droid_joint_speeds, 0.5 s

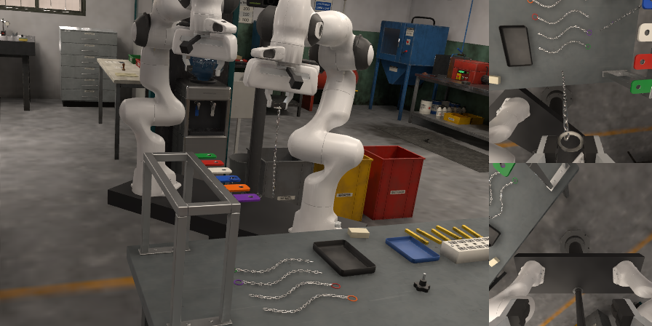R joints 45 2 7 78 0 99 51, 405 67 472, 0 0 -100, 0 -100 0, 80. L joints -7 -34 8 123 5 84 45, 450 332 420, 12 -1 -99, 71 -70 9, 23. Camera 1718 864 667, -86 -42 -29, -46 88 9

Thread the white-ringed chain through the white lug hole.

[0.00, 0.00, 0.00, 0.00, 0.00, 0.00, 0.00, 0.00, -0.02, 0.34, 0.03, -0.74, -0.02, 0.19, 0.06, 1.00]
